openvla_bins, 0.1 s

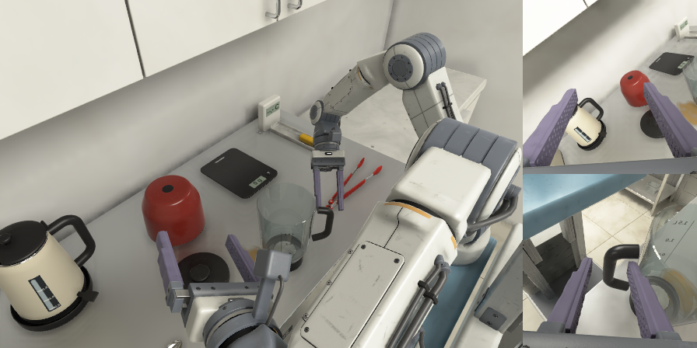R 168 77 912, 0 96 -27, -100 1 1, 42. L -78 87 468, -38 -41 83, 88 12 46, 80. Camera 832, -1 -75 -66

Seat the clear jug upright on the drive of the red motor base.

128 136 126 128 128 128 134 128 128 128 128 128 128 255
